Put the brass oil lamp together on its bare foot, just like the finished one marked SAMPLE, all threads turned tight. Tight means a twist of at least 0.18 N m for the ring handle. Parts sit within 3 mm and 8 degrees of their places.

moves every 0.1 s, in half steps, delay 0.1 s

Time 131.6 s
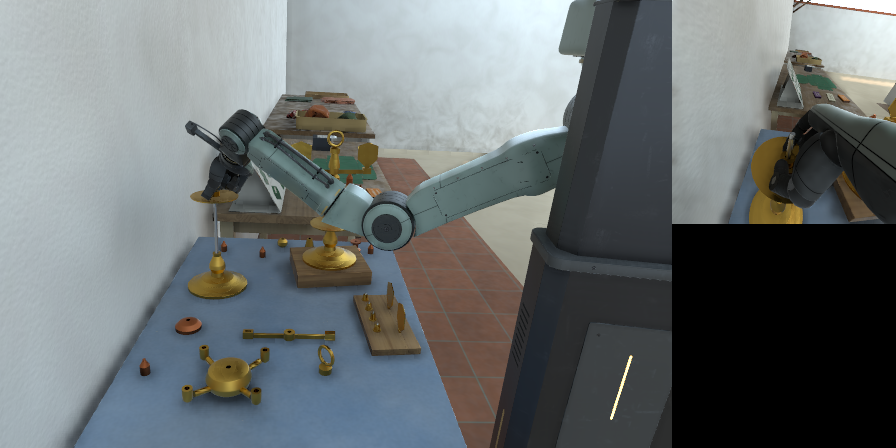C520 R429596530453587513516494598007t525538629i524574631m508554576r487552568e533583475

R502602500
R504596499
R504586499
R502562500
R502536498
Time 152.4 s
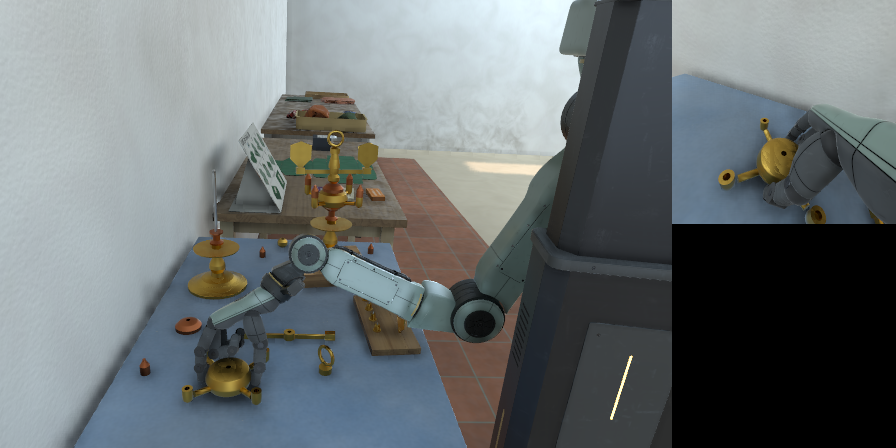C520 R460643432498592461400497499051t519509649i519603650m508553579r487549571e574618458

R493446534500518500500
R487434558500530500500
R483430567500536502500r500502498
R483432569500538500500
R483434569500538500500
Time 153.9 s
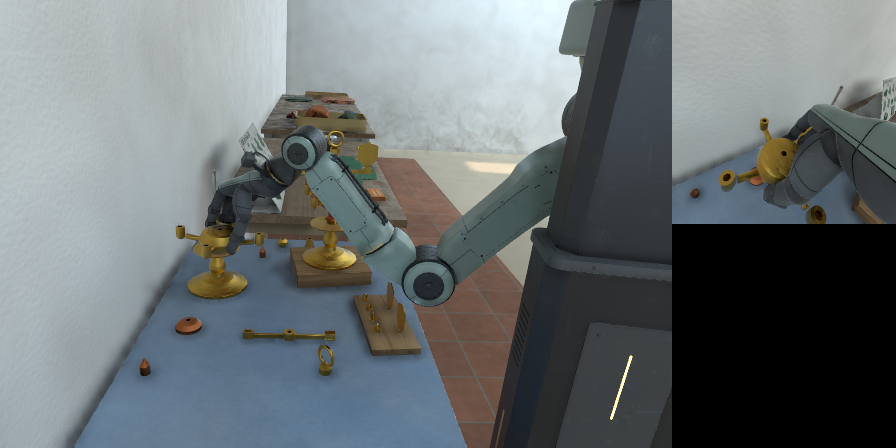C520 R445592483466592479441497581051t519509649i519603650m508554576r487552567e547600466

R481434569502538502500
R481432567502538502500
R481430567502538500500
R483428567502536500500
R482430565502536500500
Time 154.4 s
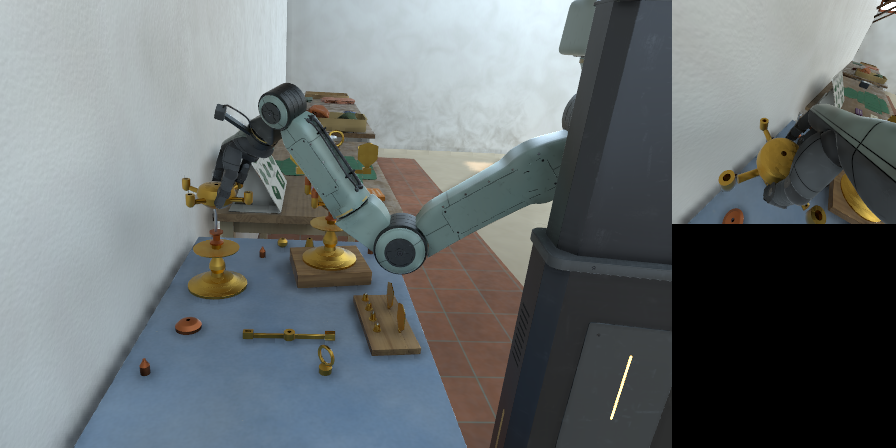C520 R439575503461592492473497596051t519509649i519603650m508554576r487552567e533584470

R481436569502538500500
R480446573500538500500
R478466572500534502500
R480486563502528502500
R486504550502522500500t504529497m500500499
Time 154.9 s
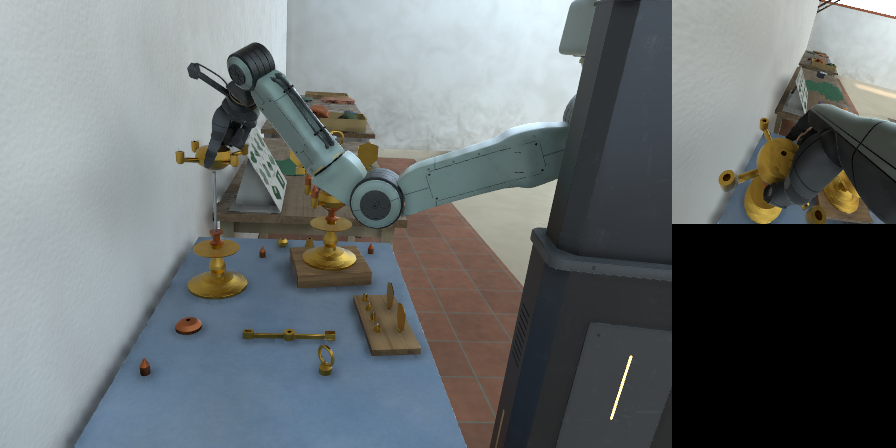C520 R433562523461592506507497600051t519509649i519603650m508554576r487552567e523565476

R491512535500516500500
R495508517500508502500
hold
hold
R502496498
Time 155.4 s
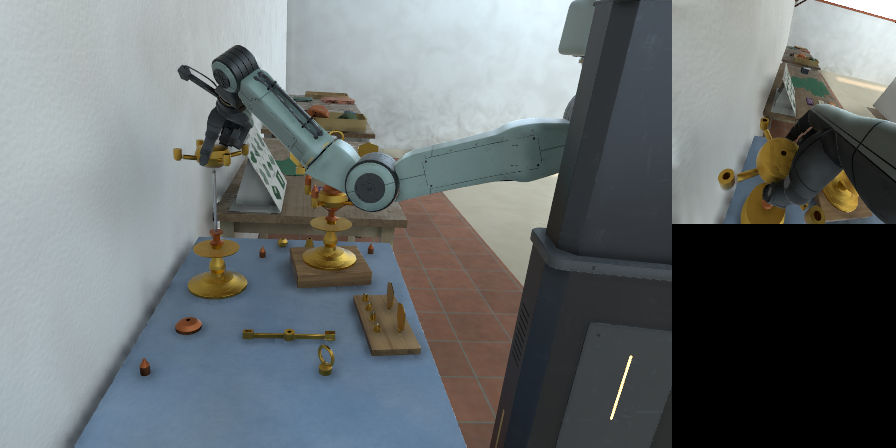C520 R431564530462592510517497599051t520509649i519603650m508554575r487552567e522562478

hold
R502504500500500498500
R504510497
R504512497500500498500
R502514498
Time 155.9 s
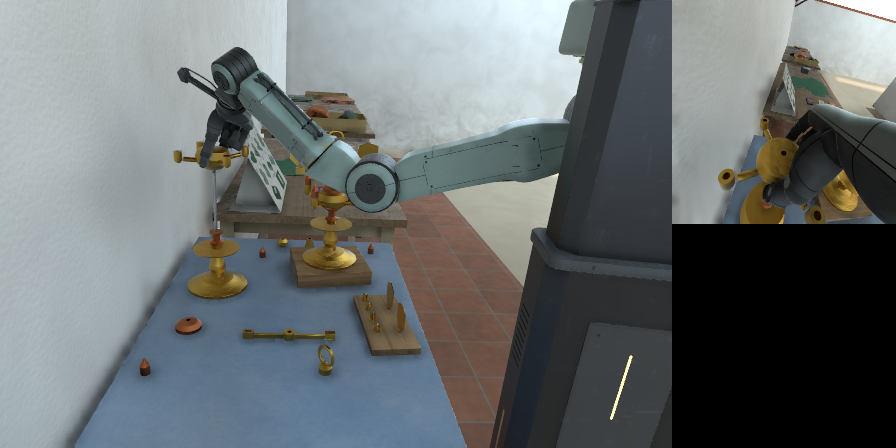C520 R432566529463592509517497599051t520509649i519603650m508554575r487552567e523563477

R502522500
R502534500
R502550500
R502566500
R502584500
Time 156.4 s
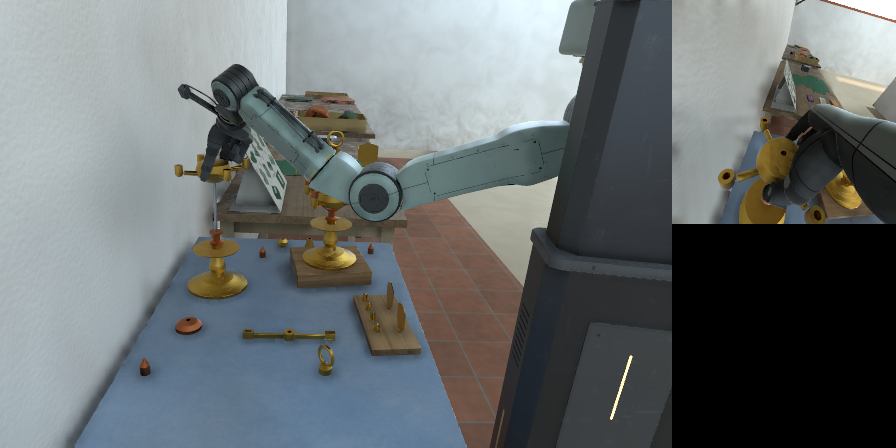C520 R432577529463593509517497599051t520509649i519604650m508554575r487552567e526570477

R502596500
R502596500
R502584500t501529497
R502558500
R502534500
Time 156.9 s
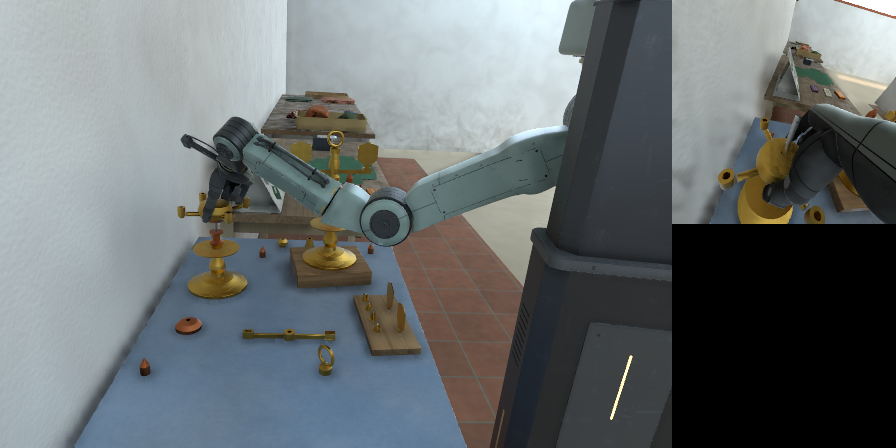C520 R432603529463593509517497599051t520509649i519603650m508554575r487552567e531580475

R502512500
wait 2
R502500498t501522498i502476498
Rt502520499i502481500m500500501
Rt501508502i501494502m500499504r500499502
Rt501494502i501512501m500498508r500498506
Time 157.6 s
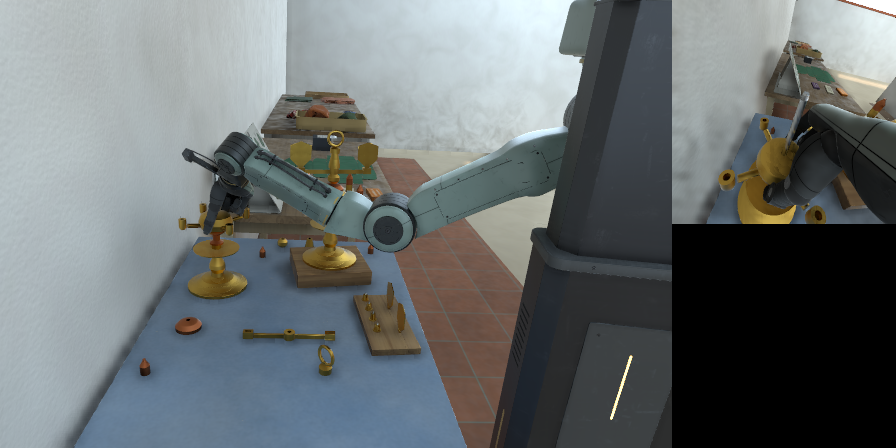C520 R432606529463592509517497599051t519508649i519604650m508554576r487552567e532581475

Rt500484500i500518498m500498510r500500508
Ri500515498m500499509r500500508
R500500502t500485497i500511497m500501507r500499506
Rr500498504
Rr500498503
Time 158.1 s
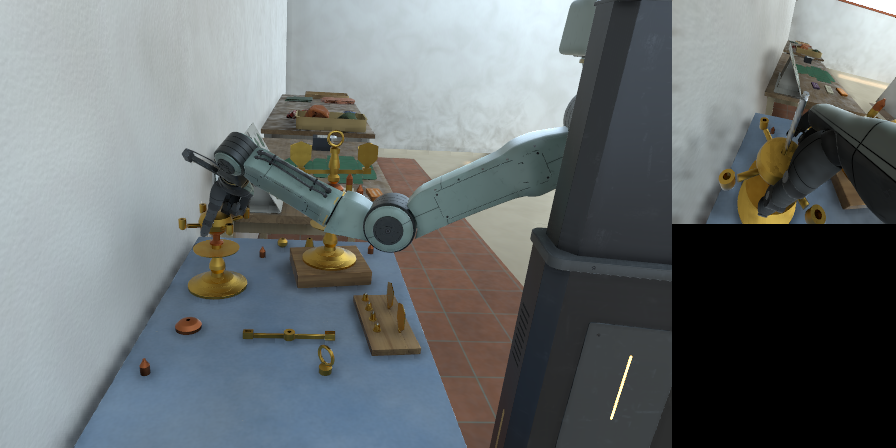C520 R432606529463592509517497599078t520490649i520623649m508552589r487550578e532581475

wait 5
Rm499500501
hold
R502498500t500506501i500492502
R507484496504502499500t500509501i500488502m501500500
R515470491506502499500t500511501i500486502
R520458480508502500500t500511500i500489500
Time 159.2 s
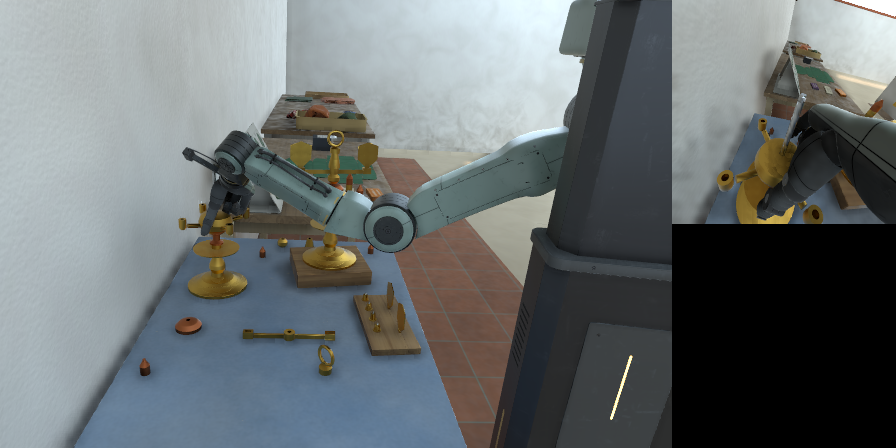C520 R433603529463592511517495598070t520495649i520615650m508552590r487548580e532582474

R523456465510504500500t500511500i500490500
R518464439514504497500t499511500i499490497
R510474416516502499500t500509497i500490491
R497490405512498500500t500510491i500492491
R485508403508492500500t501509486i501496492
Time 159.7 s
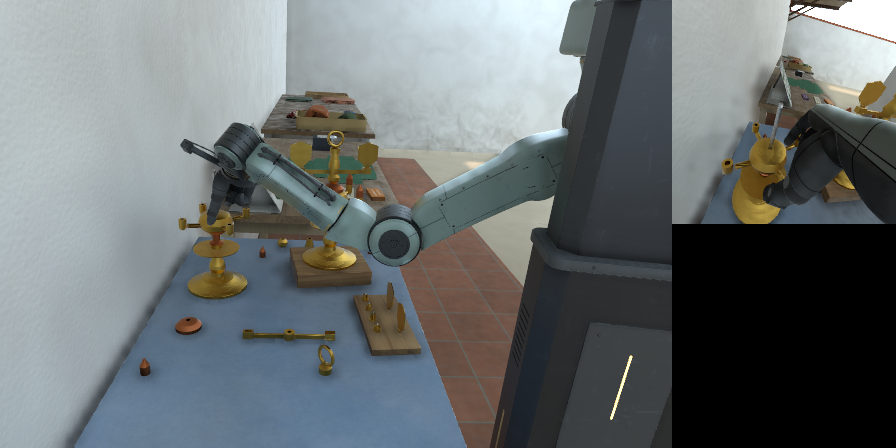C520 R437594514464590522519484597044t520512647i520597644m508552590r487548580e534586463

R472526412504488501500t500502494i501497493
R470546422498486502500t500501495
R479566437493484504500t499501497
R490582451489484504500
R501590463487486507500t500501498
